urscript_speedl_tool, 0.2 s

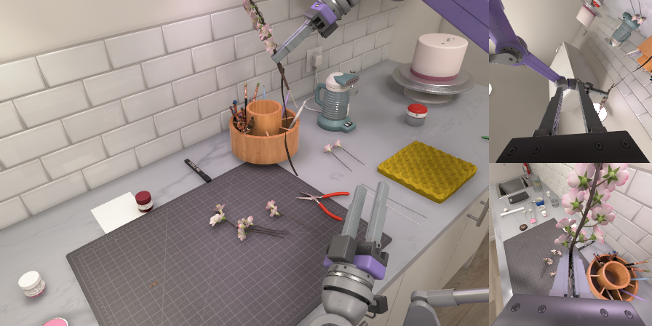R 60 278 765, -75 64 -15, -7 15 99, 6. L 187 386 431, 39 -36 85, -61 59 53, 30. Camera 630, -3 59 80, 100 5 0

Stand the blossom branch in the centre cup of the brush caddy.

speedl(in_tool([0.019, 0.220, 0.021, -0.46, 0.42, 0.23]), a=5) # right
rq_move(255) # right
speedl(in_tool([0.000, 0.000, 0.000, 0.00, 0.00, 0.00]), a=5) # left
rq_move(160) # left
